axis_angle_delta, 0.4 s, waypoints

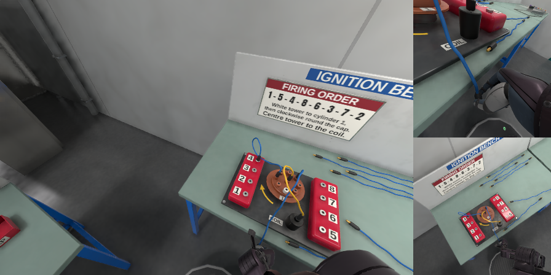R 211 -257 785, 45 1 -89, -37 -91 -19, 3, tips 12 27 104, 13 49 105, 5 37 57, -8 33 51, -17 33 46. Base. Camera 128 -20 1568, 68 -15 -71, -22 -98 0

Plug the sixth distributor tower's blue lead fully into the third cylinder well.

position: -0.2 0.0 0.6; gripper: 0.0; thumb: 0.3 2.5 -1.1; index: 0.5 -2.5 -1.2; middle: 0.0 0.0 -0.3; ring: 0.0 0.0 -0.2; little: 0.0 0.1 -0.2
base: 0.0 -0.1 0.0
